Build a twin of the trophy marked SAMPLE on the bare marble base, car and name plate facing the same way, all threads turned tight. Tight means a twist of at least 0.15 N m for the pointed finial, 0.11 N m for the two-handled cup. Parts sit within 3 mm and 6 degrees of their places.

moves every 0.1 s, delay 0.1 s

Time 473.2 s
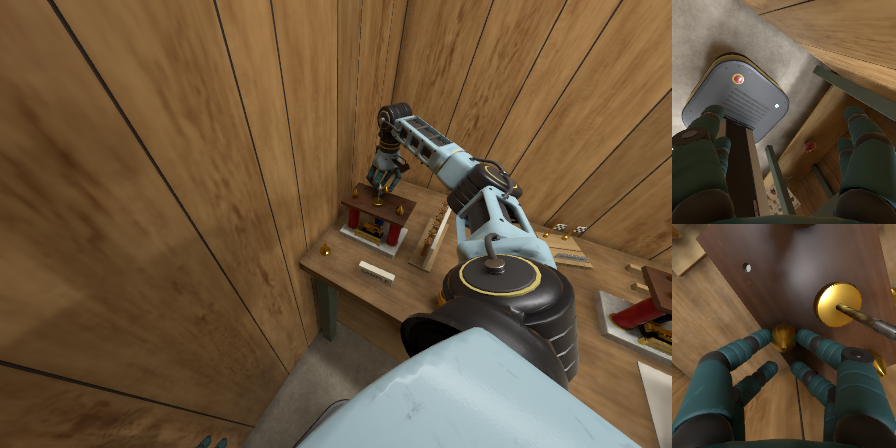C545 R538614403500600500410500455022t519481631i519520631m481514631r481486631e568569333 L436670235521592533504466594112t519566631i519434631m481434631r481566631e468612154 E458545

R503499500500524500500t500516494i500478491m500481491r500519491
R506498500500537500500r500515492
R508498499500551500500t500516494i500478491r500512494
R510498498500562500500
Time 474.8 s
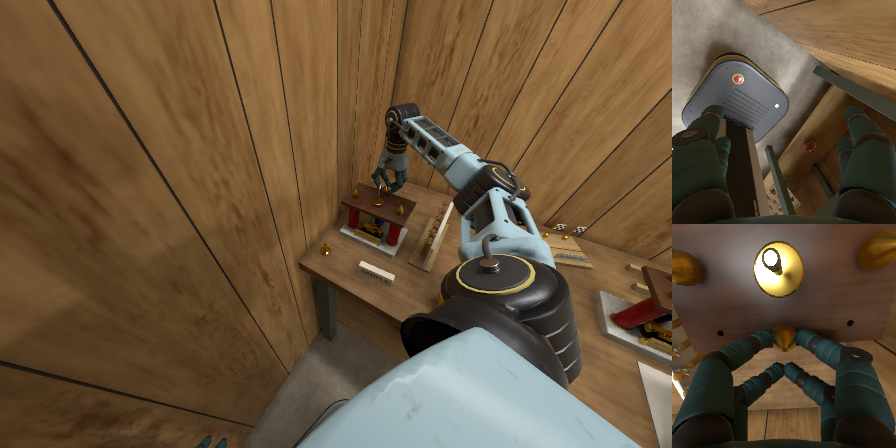C545 R543614402500600500417500555019t519483631i519519631m481507628r481493628e571569332 L436670235520592533504466594112t519566631i519434631m481434631r481566631e468612154 E458545

R490499500500438500500t500493500i500507500m500512502r500488502
R490498499501437500500i500505500m500513503r500487503
R491498497501441500500t500498500i500501500m500511502r500489502
R493499497501458500500r500493501
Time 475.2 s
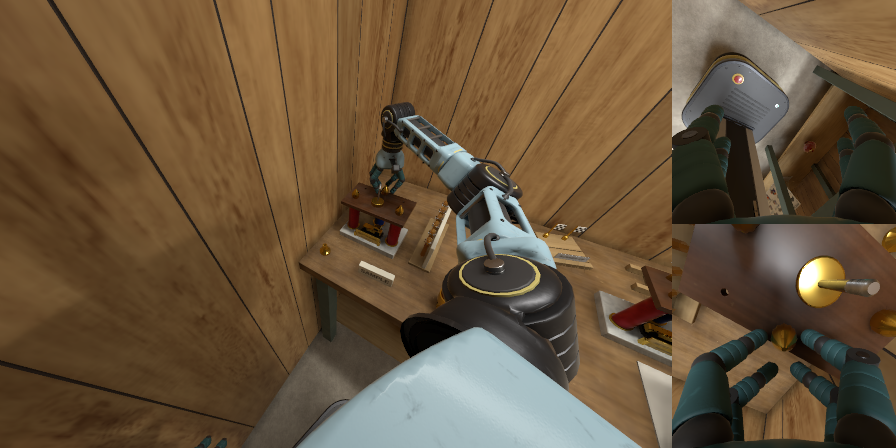C545 R540614403500600500401500490033t519476631i519525631m481516629r481484629e568569333 L436670235521592533504466594112t519566631i519434631m481434631r481566631e468612154 E458545

R496499497500477500500i500498500m500504501r500496501
hold
hold
hold
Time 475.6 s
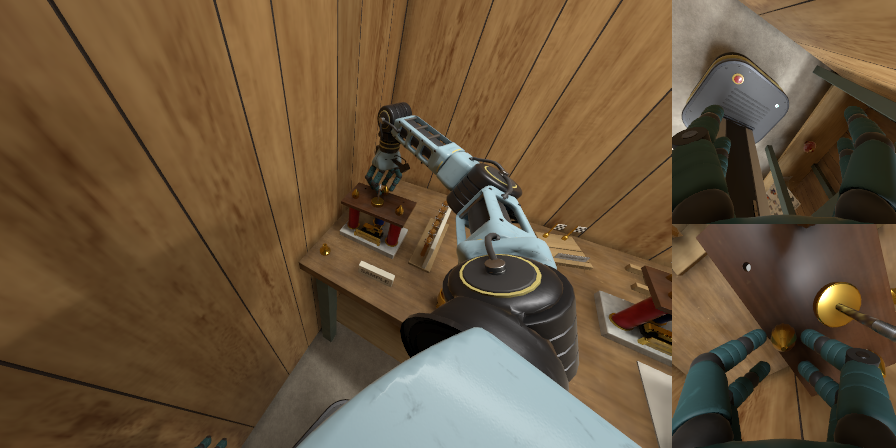C545 R538614403500600500411500454032t519476631i519524631m481523631r481477631e568569333 L436670235521592533504466594112t519566631i519434631m481434631r481566631e468612154 E458545

hold
hold
hold
R500500499
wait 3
Rt499506500i500495500m500494500r500506500
R500498499t499503500i500498500m500498500r500502500
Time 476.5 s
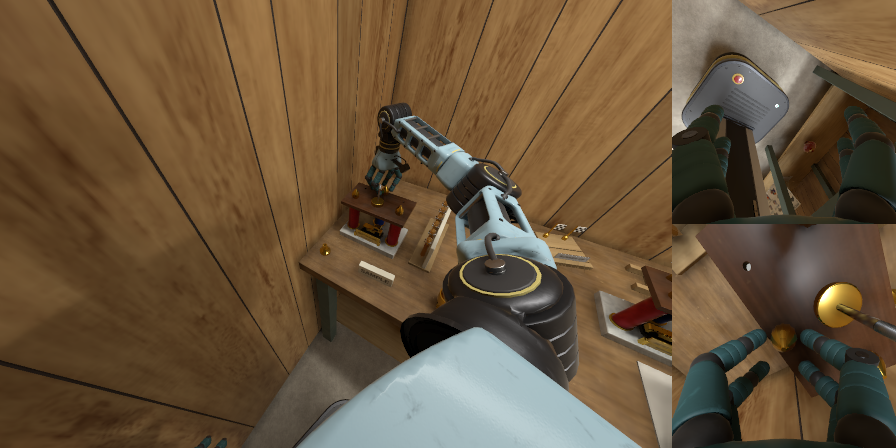C545 R538614403500600500411500454031t519476631i519523631m481523631r481477631e568569333 L436670235521592533504466594112t519566631i519434631m481434631r481566631e468612154 E458545

R500498499500501500500t500506498i500491497m500490497r500510497
Rt500505500i500495500m500495500r500505500
R500499499500502500500t500501501i500499501
R500499499500502500500t500498501i500502501m500498501r500502501
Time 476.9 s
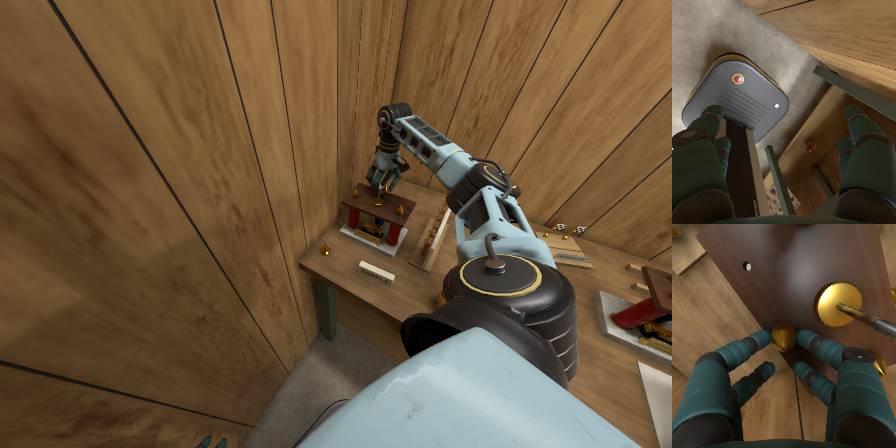C545 R538614403500600500411500455022t519481630i519519630m481516630r481484630e568569333 L436670235521592533504466594112t519566631i519434631m481434631r481566631e468612154 E458545

R501499499500506500500t500501499i500498499m500499500r500500501
R502499499501512500500t500508498i500489497m500491497r500508497
R504499500501524500500t500514495i500480492m500483492r500517492
R506499500500537500500t500516494i500477490m500480490r500520490
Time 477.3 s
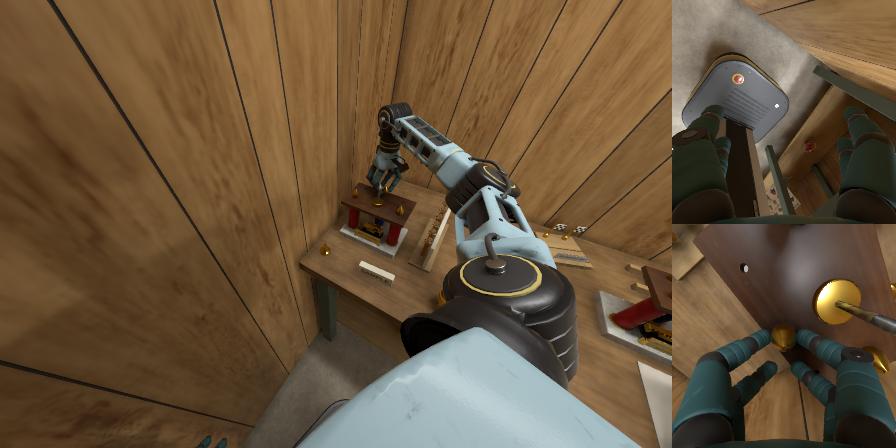C545 R538614403500600500408500460021t518481631i519519631m481513630r481486631e568569333 L436670235521592533504466594112t519566631i519434631m481434631r481566631e468612154 E458545

R508499499500551500500m500487493r500514493
R510499498500562500500i500477490m500488494r500512494
R511498496500568499500
R510498494500567500500
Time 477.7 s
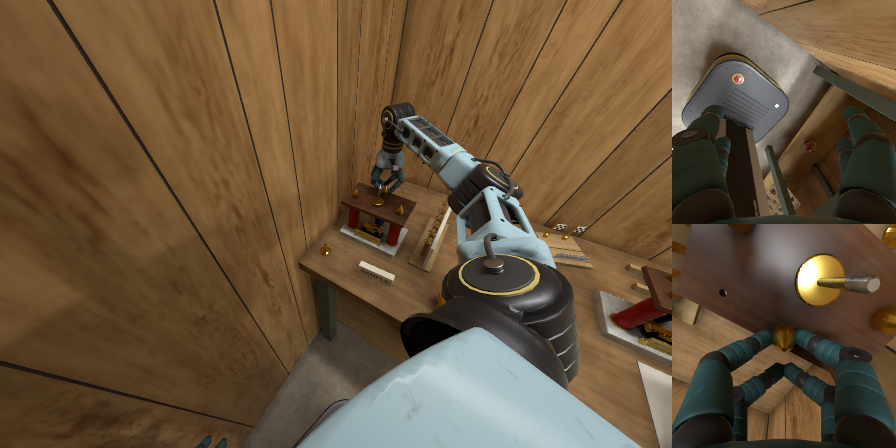C545 R541614403500600500401500511018t518483630i519517630m481505627r481494627e569569333 L436670235521592533504466594112t519566631i519434631m481434631r481566631e468612154 E458545

R507498495500548500500
R504498496500526500500
hold
hold
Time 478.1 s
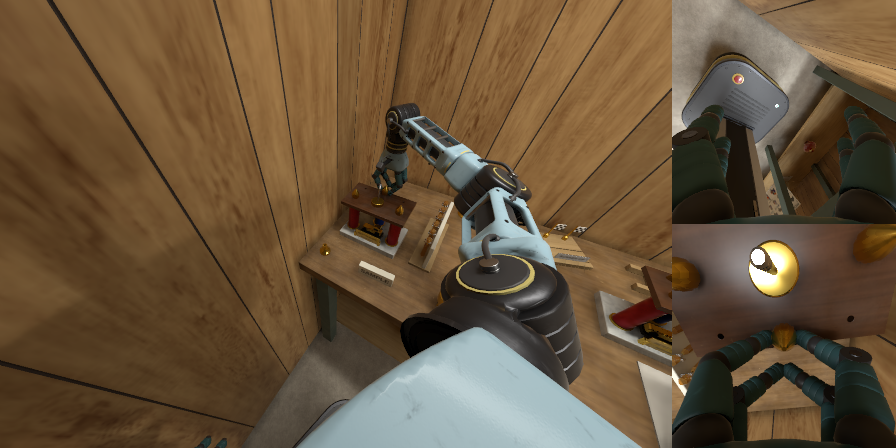C545 R543614402500600500425500566018t518483630i519517630m481505627r481494627e571569331 L436670235521592533504466594112t519566631i519434631m481434631r481566631e468612154 E458545

hold
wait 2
R499498499500493500500t500511496i500483493m500491496r500509496
R498498500500484500500t500504499i500494498m500497499r500503499
R495498501500468500500t500499500i500501500m500501500r500499500
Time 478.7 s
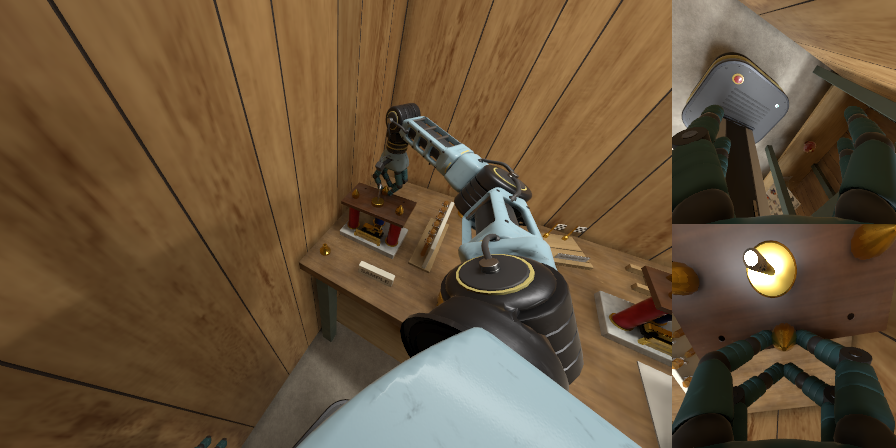C545 R543614402500600500425500566018t518483630i519517631m481505627r481494627e572569331 L436670235521592533504466594112t519566631i519434631m481434631r481566631e468612154 E458545

R493498502500453500500t500497500i500503500m500503500r500497500
R491499502500442500500t500495500i500504500m500505500r500495500
R490499500500438500500t500494500i500505500m500512502r500489502
R489499498500437500500t500496500m500513503r500488503
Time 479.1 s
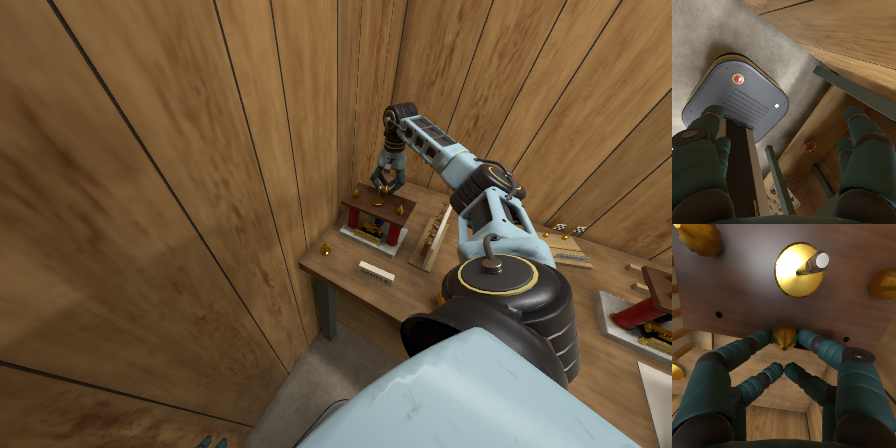C545 R541614403500600500403500526025t518480631i519521631m481508628r481491628e569569333 L436670235521592533504466594112t519566631i519434631m481434631r481566631e468612154 E458545

R490499497500440500500t500499500i500501500r500490502
R493499497500457500500m500507502r500493502
hold
hold
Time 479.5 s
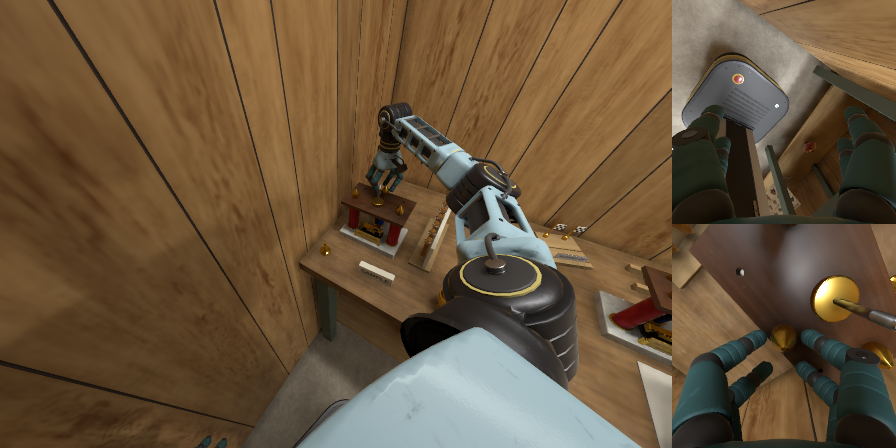C545 R538614403500600500409500459031t518476631i519524631m481521630r481479630e568569333 L436670235521592533504466594112t519566631i519434631m481434631r481566631e468612154 E458545

hold
Rm500501500r500499500
hold
Rt500511500i500489500m500490500r500505500
R500499498t500509500i500491500m500492500r500508500
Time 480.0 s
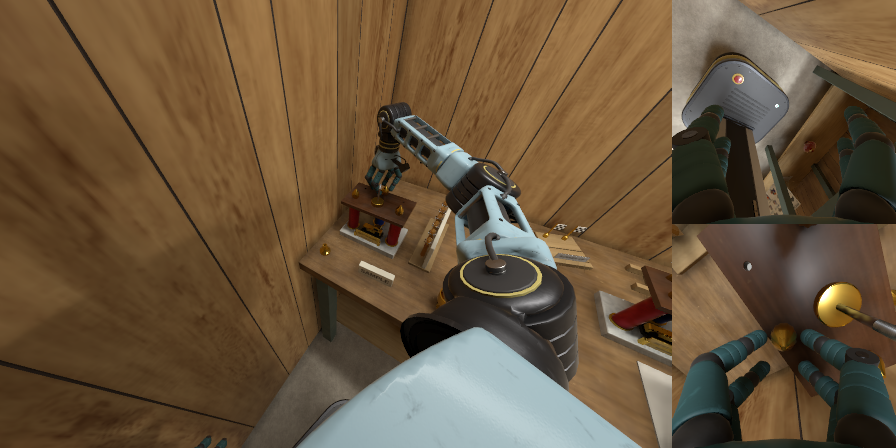C545 R538614403500600500411500454031t518477631i519524631m481523631r481477631e568569333 L436670235521592533504466594112t519566631i519434631m481434631r481566631e468612154 E458545

Rt500503499i500493498m500493498r500508498
Rt500506497i500487495m500489495r500514495
R500500498500501500500t500512494i500480490m500482491r500519491
R501499499500502500500t500513494i500480491r500517492
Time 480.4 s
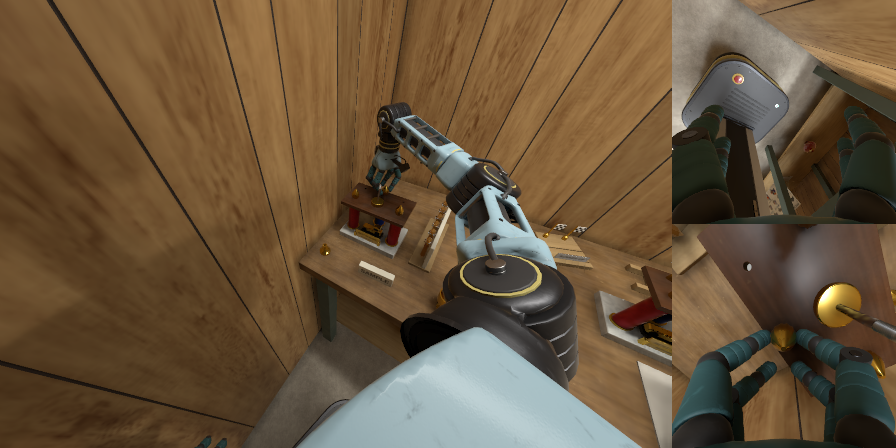C545 R538614403500600500411500454021t518481631i519518631m481513629r481486629e568569333 L436670235521592533504466594112t519566631i519434631m481434631r481566631e468612154 E458545

R501498499501505500500t500515495i500479491m500488495r500512495
R502498499501509500500
R503498499500518500500i500479491
R505498500500530500500
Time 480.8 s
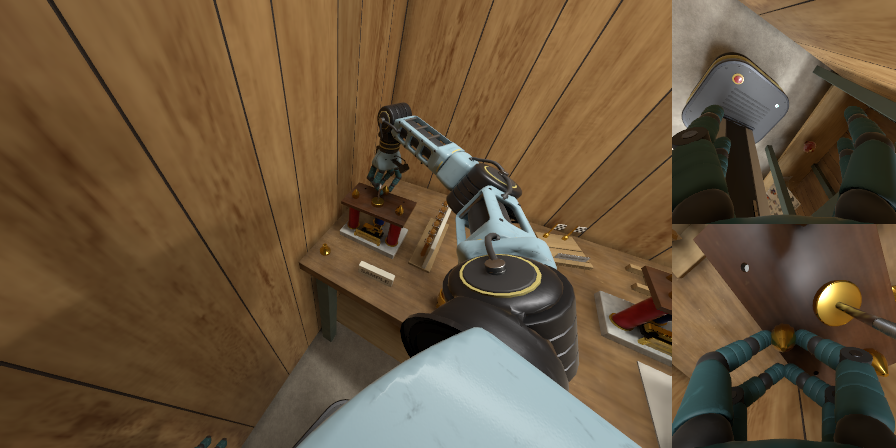C545 R538614403500600500409500458018t518483630i519517630m481506627r481494627e568569333 L436670235521592533504466594112t519566631i519434631m481434631r481566631e468612154 E458545

R507499500500544500500
R509499499500557500500
R511499497500566500500
R511499495500570500500
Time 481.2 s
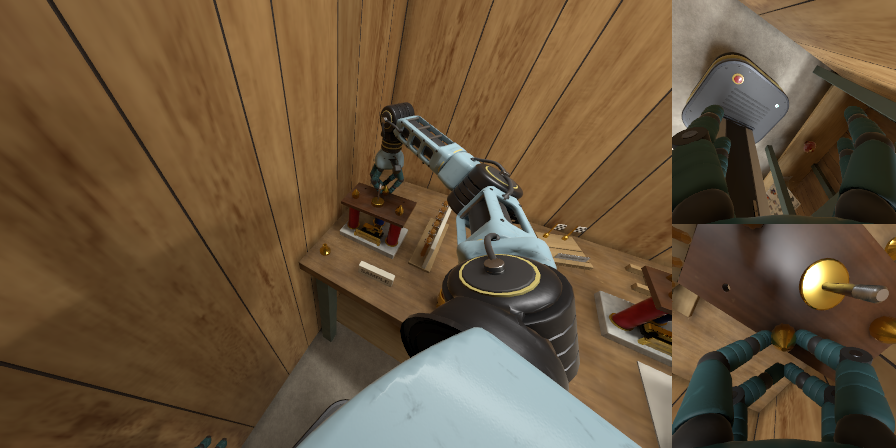C545 R540614403500600500400500501018t518483630i519517630m481506627r481494627e569569333 L436670235521592533504466594112t519566631i519434631m481434631r481566631e468612154 E458545

R509498494500559500500
R505499495500537500500
hold
hold
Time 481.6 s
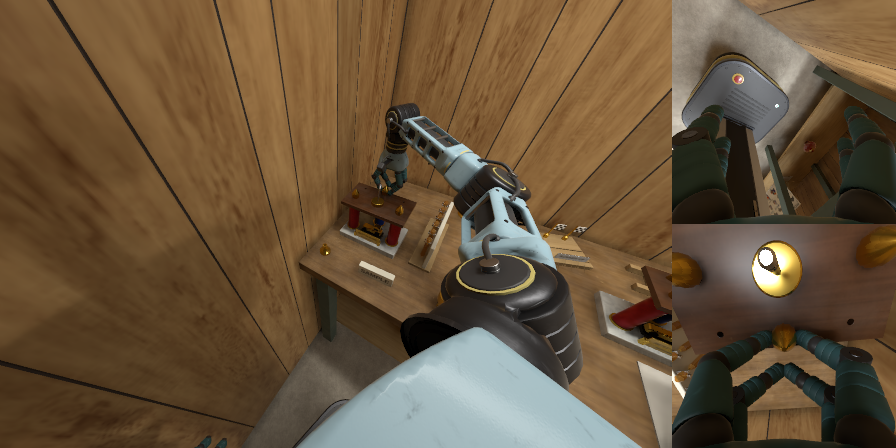C545 R543614402500600500423500564018t518483630i519518631m481506627r481494627e571569331 L436670235521592533504466594112t519566631i519434631m481434631r481566631e468612154 E458545

hold
hold
R499498499500493500500t500510496i500483493m500492496r500508496
R498498500500484500500t500503499i500494498m500497499r500503499
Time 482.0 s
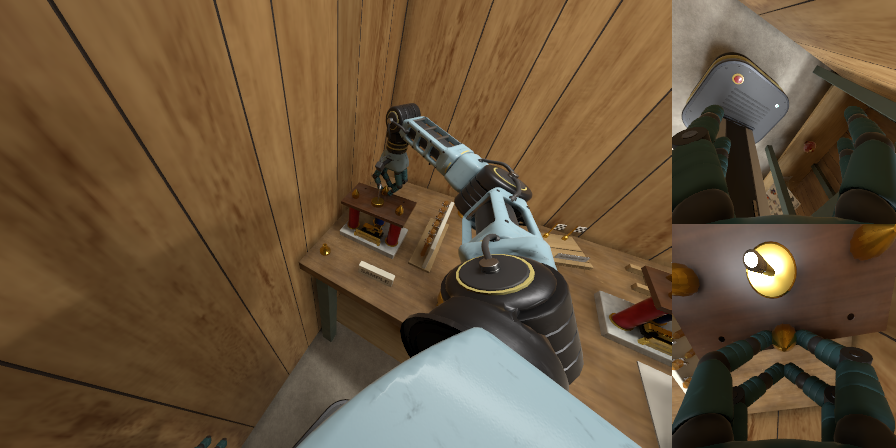C545 R543614402500600500426500567018t518483630i519518631m481506627r481494627e572569331 L436670235521592533504466594112t519566631i519434631m481434631r481566631e468612154 E458545

R496498501500467500500t500499500i500501500m500501500r500499500
R493498502500453500500t500497500i500503500m500503500r500497500
R491499502500442500500t500495500i500505500m500505500r500495500
R490499500501438500500t500494500i500505500m500511502r500489502
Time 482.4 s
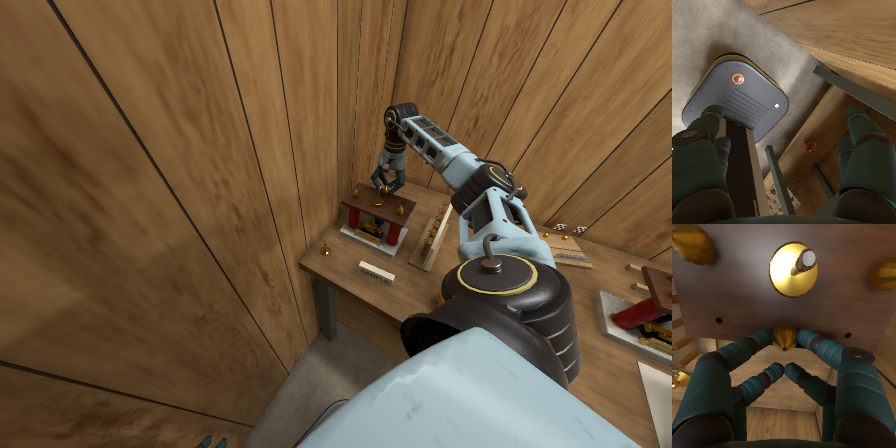C545 R542614403500600499406500534023t518481630i519520631m481508627r481492627e570569332 L436670235521592533504466594112t519566631i519434631m481434631r481566631e468612154 E458545

R490499499501437500500t500497501i500503500m500512503r500488503
R491498497501440500500i500501500m500511503r500489503
R493499497500457500500r500493502
Rm500504501r500496501
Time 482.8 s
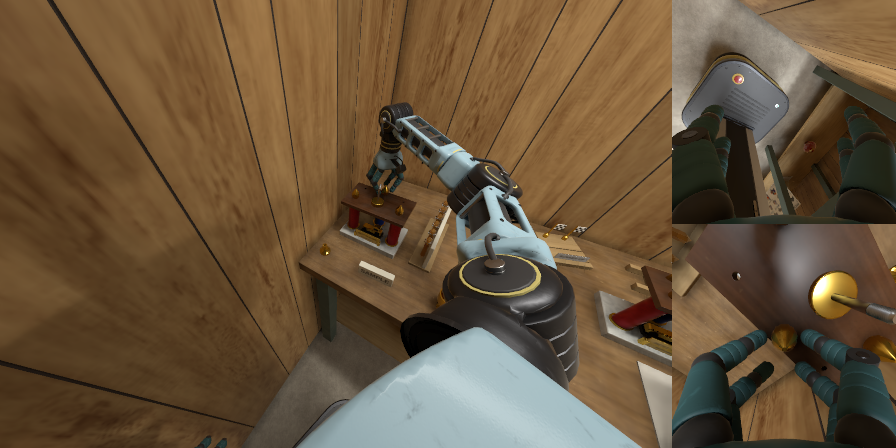C545 R539614403500600500407500464031t518477631i519524631m481520630r481480630e568569333 L436670235521592533504466594112t519566631i519434631m481434631r481566631e468612154 E458545

Rr500497501
hold
Rm500501500r500499500
hold
Rt500511500i500489500m500490500r500511500
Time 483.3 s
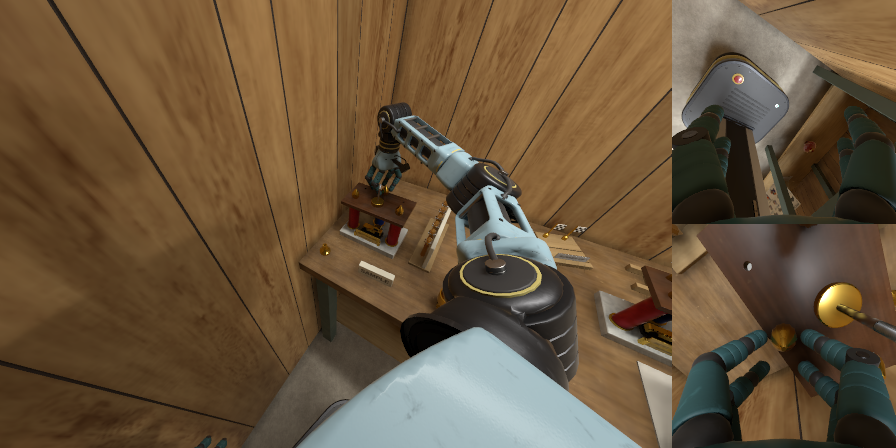C545 R538614403500600500412500453031t518477631i519524631m481523631r481477631e568569333 L436670235521592533504466594112t519566631i519434631m481434631r481566631e468612154 E458545

Rt500504499i500495499m500495499r500506499
Rt500504500i500497500m500497500r500504500
R500499498500501500500t500500499m500496500r500505500
Ri500501500
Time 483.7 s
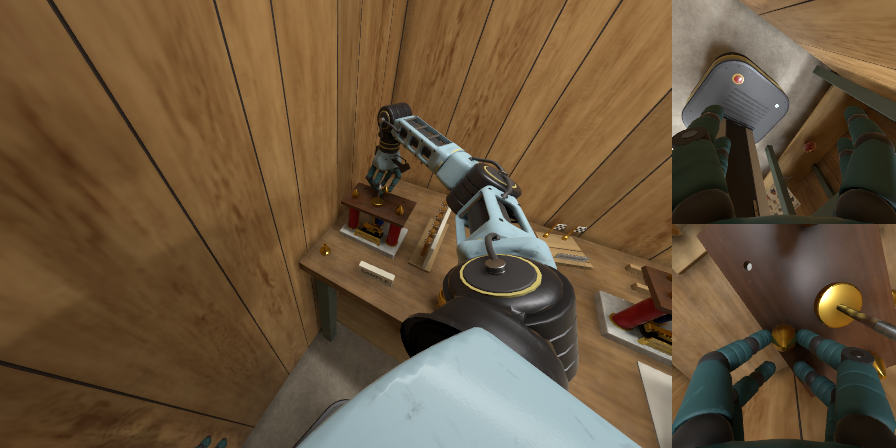C545 R538614403500600500411500453022t518481631i519519631m481518630r481483631e568569333 L436670235521592533504466594112t519566631i519434631m481434631r481566631e468612154 E458545

R500499499500502500500
R500498499500504500500t500504499i500495499m500497499r500504498
R501498499500509500500t500510497i500486495m500489495r500511494
R502498499501518500500t500514494i500479491m500482491r500518490
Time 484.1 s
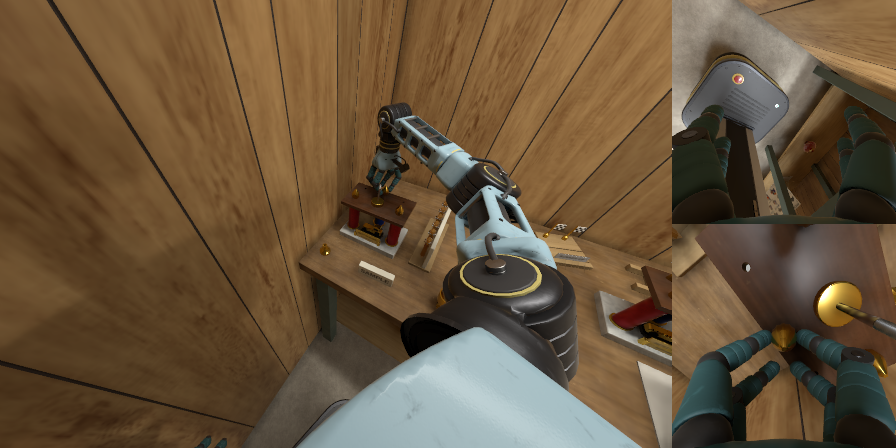C545 R538614403500600499410500456020t518482631i519519631m481513630r481489630e568569333 L436670235521592533504466594112t519566631i519434631m481434631r481566631e468612154 E458545

R505498500501530500500t500515494i500479491m500483492r500517492
R507498500500544500500i500479491
R509498499500557500500
R510498497500566500500
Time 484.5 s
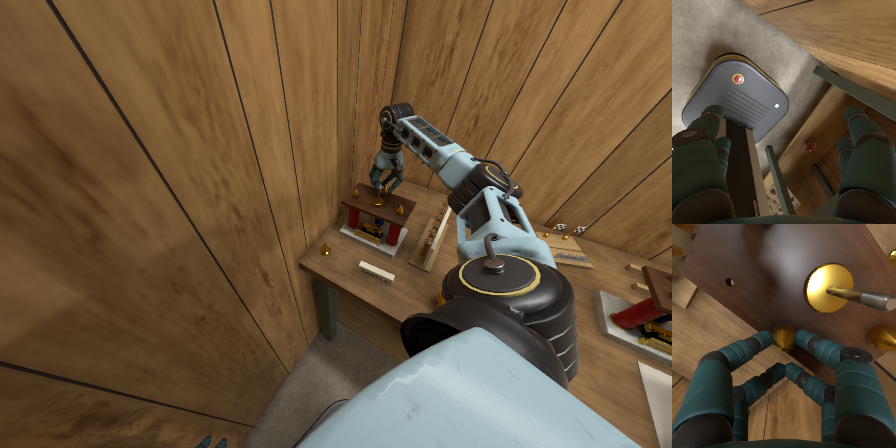C545 R540614403500600500400500492017t518483630i519517630m481507628r481495627e569569333 L436670235521592533504466594112t519566631i519434631m481434631r481566631e468612154 E458545

R511498495500570500500
R509498494500559500500
R505498495499537500500
R502498497500517500500
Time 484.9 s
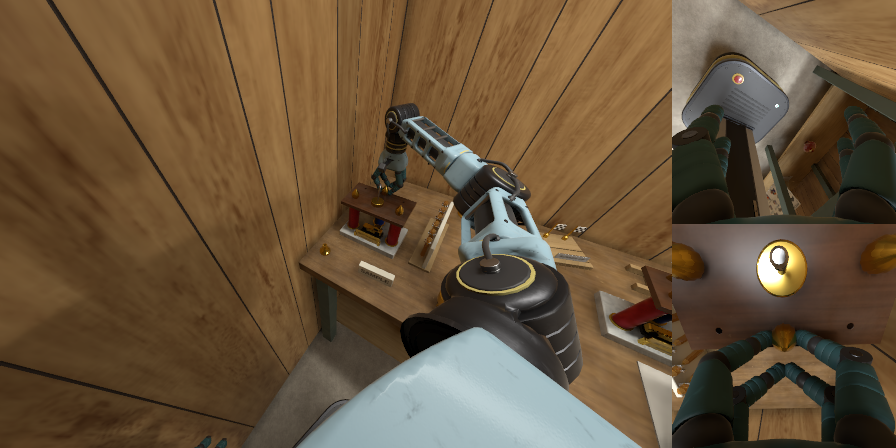C545 R543614402500600500421500561017t518484630i519517630m481507628r481496627e571569332 L436670235521592533504466594112t519566631i519434631m481434631r481566631e468612154 E458545

hold
R500498498500501500500
hold
R500498499500499500500t500511496i500484494m500491495r500509495
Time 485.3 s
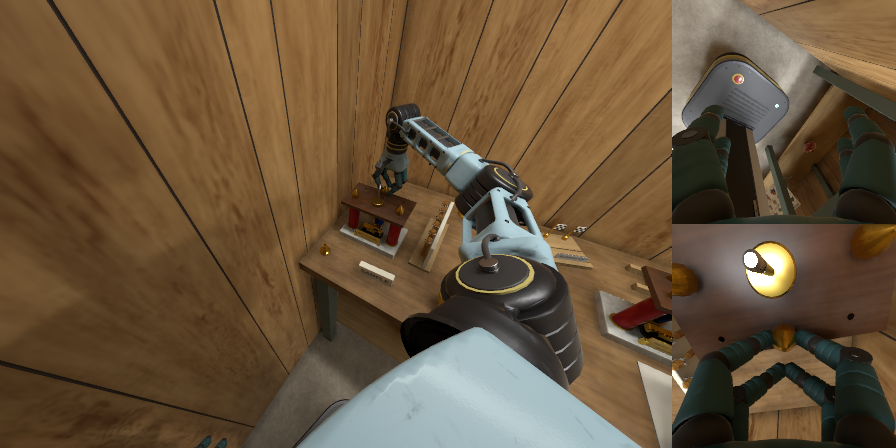C545 R543614402500600500426500567017t518484630i519517630m481507628r481496627e572569331 L436670235521592533504466594112t519566631i519434631m481434631r481566631e468612154 E458545

R499498499500493500500t500504499i500494499m500497499r500503499
R498498500500484500500t500499500i500501500m500501500r500499500
R495498501500468500500t500497500i500503500m500503500r500497500
R493498502500453500500t500495500i500504500m500505500r500495500
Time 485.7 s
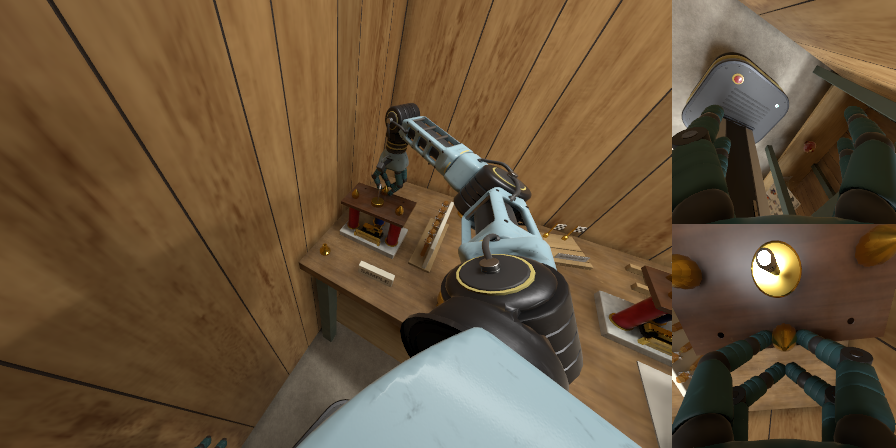C545 R543614402500600500419500559021t518482631i519519631m481508628r481494628e571569332 L436670235521592533504466594112t519566631i519434631m481434631r481566631e468612154 E458545

R491498502500442500500t500493500i500506500m500511502r500487502
R490499500500438500500m500511502r500486503
R490499499500437500500t500499500i500501500m500510502r500488502
R491499497501440500500r500493501
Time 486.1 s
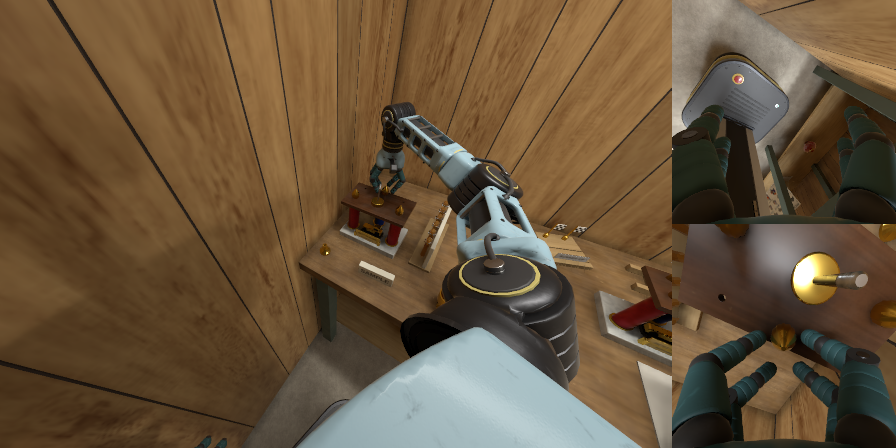C545 R540614403500600499400500498033t518475631i519524631m481518630r481482630e569569333 L436670235521592533504466594112t519566631i519434631m481434631r481566631e468612154 E458545

R493499497501457500500i500499500m500504501r500496501
hold
hold
hold
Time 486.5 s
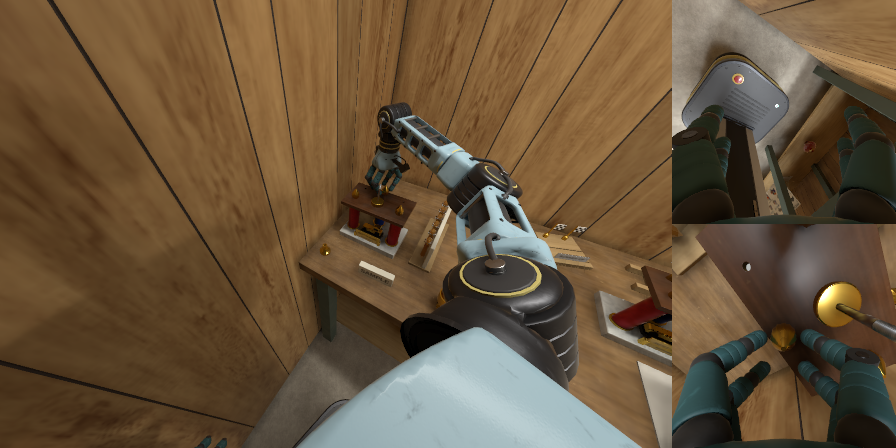C545 R538614403500600500411500454031t518477630i519524631m481523631r481477631e568569333 L436670235521592533504466594112t519566631i519434631m481434631r481566631e468612154 E458545

R500499498500500500500r500499500
hold
Rt500511500i500489500m500490500r500510500
Rt500502500i500495499m500495499r500506499
R500499499500501500500t500502500i500497500m500497500r500503500
